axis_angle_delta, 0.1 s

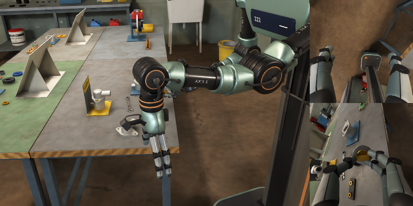R 351 -473 80, 20 -84 -51, -77 19 -61, 18, tips 0 -18 145, 12 23 147, -12 12 145. L 656 237 258, 0 0 -100, 0 -100 0, 126, tips 0 75 145, 12 -74 147, -12 -74 147. Base. Camera 848 839 745, -28 -84 -46, -94 33 -4

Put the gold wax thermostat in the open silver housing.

right position: 0.2 0.3 0.6; rotation: 0.55 -0.38 -0.75 2.7; gripper: 0.3; thumb: 0.0 1.1 -0.4; index: 0.0 -1.7 -0.6; middle: 0.0 0.0 0.1
left position: 0.0 0.0 0.0; rotation: 0.83 0.55 0.00 0.1
base: 0.0 0.0 0.0
